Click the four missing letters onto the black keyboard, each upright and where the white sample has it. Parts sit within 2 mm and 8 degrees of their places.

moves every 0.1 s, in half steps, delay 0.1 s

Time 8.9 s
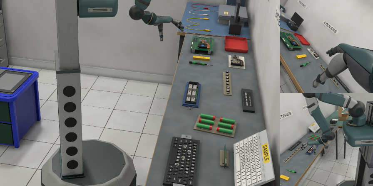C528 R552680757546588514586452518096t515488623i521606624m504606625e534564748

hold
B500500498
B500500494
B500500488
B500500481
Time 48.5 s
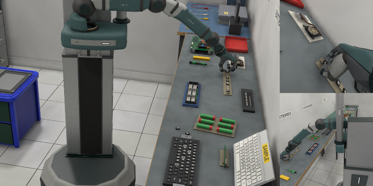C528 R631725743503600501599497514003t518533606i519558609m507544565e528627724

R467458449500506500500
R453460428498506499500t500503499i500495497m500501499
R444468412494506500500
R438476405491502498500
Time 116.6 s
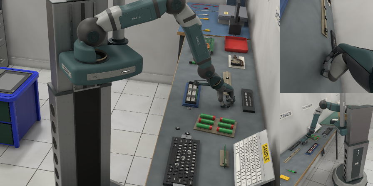C528 R617731656521594474580498560004t516533606i518559607m507544566e542605639

R502518493523534516500
R500518492525534514500
R500516492524534510500
R500516492519530509500
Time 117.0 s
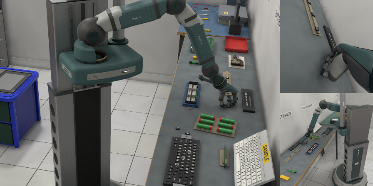C528 R617732657506599489593498537004t517533606i518559607m507545564e542605638

R500516492517524508500
R500516494512518505500
R498516494507510502500
hold
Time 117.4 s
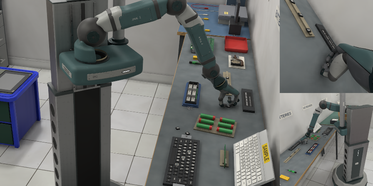C528 R617732657502600499598498522004t517533606i518559607m507545564e542606637

hold
hold
hold
hold
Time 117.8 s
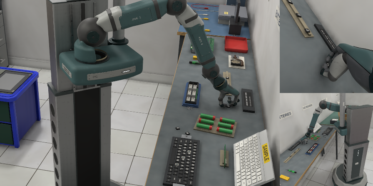C528 R617732656502600500598498521004t517533606i518559607m507545564e542606637

Rt500501500i500498500
Rt499500500i500499500
Rt500497501i500502500
Rt500495500i500504500
Rt500493501i499509501m500499502
Rt499491502i498511502m500499505
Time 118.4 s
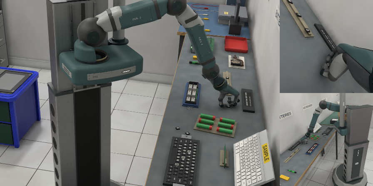C528 R617732656502600500598498521005t517532604i519560605m507545564e543606637

Rt499490503i498511503m500499507
Rt499491504i498509503m500500506
Rt500492504i498507503m499500505
Rt500496502i499502502
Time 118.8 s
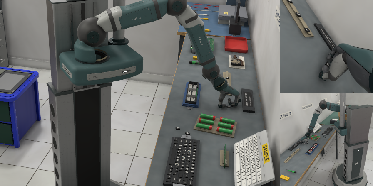C528 R617732656502600500598498521015t517526605i517569606m507543572e543606637

R497514497t500501501i500497500m500500499
Rm500500497
hold
R498508499t500501501i500498501m500500497
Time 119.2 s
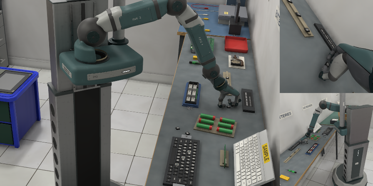C528 R617732656502600499598498521014t517526604i517567606m506543571e543606637

R499500498t500501501i500498501m500500497
R499492498
R499484498t500502500m500500497
R500482494504506501500t500499501i499503501m500500506
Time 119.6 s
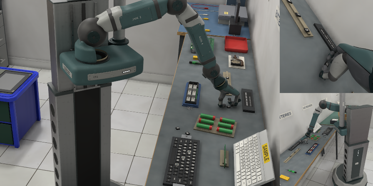C528 R617730656502600499598499521012t517528605i518565607m506544568e542604637

R499484482509518504500t500498501
R500490479509518504500
Ri500501500
hold
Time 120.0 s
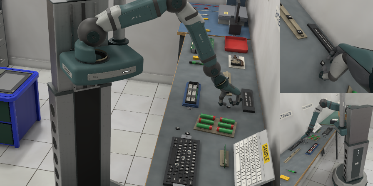C528 R617728653500600505599500511015t517526606i517568608m506543574e542602635

hold
R501506498502502499500
R503514497504506499500
R503516497504506501500
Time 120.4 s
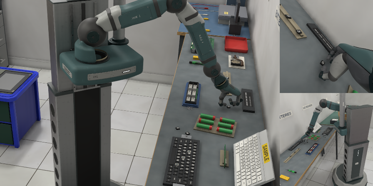C528 R617730653500600506600499509015t517526606i517568608m506543574e542603635

R504514499502504499500
R502510499502502499500
hold
hold
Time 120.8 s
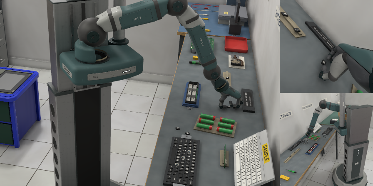C528 R618732653500600508600499507015t517526606i517568608m506543574e543605635

hold
Rt501501500i500499500
Rt501505500i501495500
hold
Ri500495500
Ri500495500
Rt500501500i500495500
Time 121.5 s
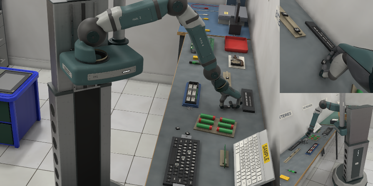C528 R618732653500600508600499507008t518530606i518563608m506543574e543605635

Rt500502500i501495500
Rt500503500i501495500
Ri500500501
Rt500501499i500499499
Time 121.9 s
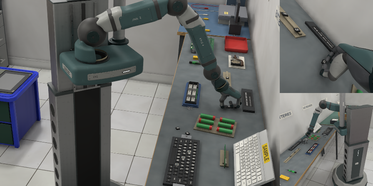C528 R618732653500600508600499507004t518532607i519559608m506543574e543605635

Rt500502498i500497498m500500497
hold
Rt500503499i500496498m500500497
Rm500500497
Ri501496498m500500497
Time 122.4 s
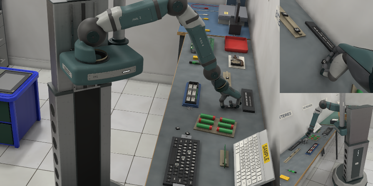C528 R618732653500600508600499507003t518533606i518559608m506544570e543605635

Rm500500497
R500500500
Rm500500497
R500498500
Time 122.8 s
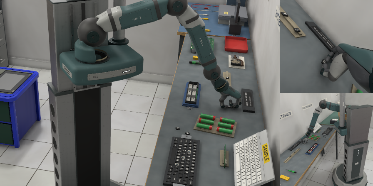C528 R618732653500600508600499507003t518533606i519559608m506544567e543605635

R499496498
R499496498m500501499
R500496500
R500496500
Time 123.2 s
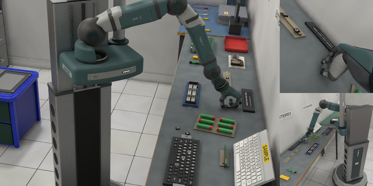C528 R618731653500600508600499507003t518533606i519559608m506544565e543605635

R500496500
R500496500
hold
hold
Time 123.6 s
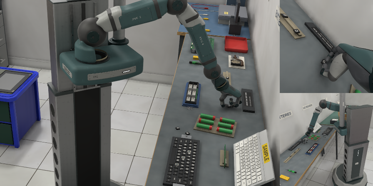C528 R618730653500600508600499507004t518533606i519559608m506545565e542604635

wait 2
R500502500
R498506501
R498506501
R499506498
hold
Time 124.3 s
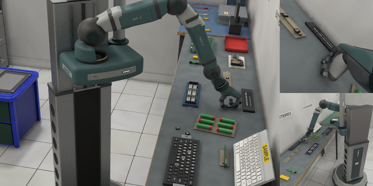C528 R618731653500600508600499507004t518533606i519559608m506545565e543605635

hold
R500502500
hold
Rt500502499i500497499
